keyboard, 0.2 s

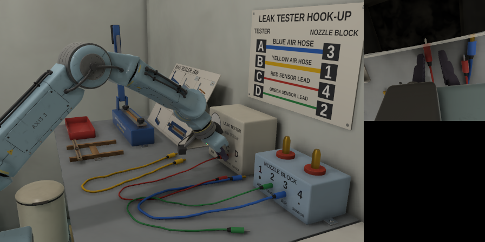R 118 382 975, 50 84 22, 39 1 -92, 26. Base. Camera 432, 0 27 96, 100 0 0

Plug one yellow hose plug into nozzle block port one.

> a14 r16 s1
